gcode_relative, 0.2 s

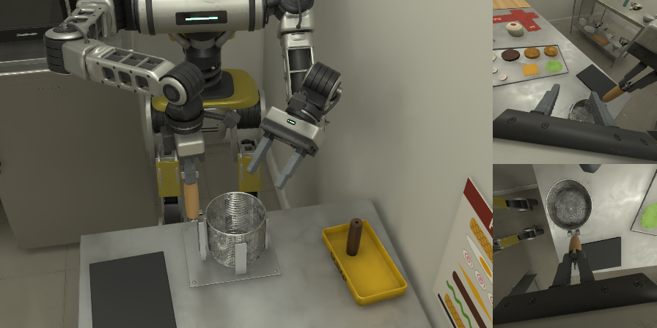R 521 -42 1094, -1 0 -100, 99 16 -1, 15. L 562 104 1117, 59 -56 -58, -69 -73 0, 56. Camera 1418 -7 1891, -75 6 -65, 9 100 0

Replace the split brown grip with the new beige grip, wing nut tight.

T1 G91 G1 X-0.2 Y-0.1 Z-1.0 A0.1 B0.0 C-25.7 S0.0
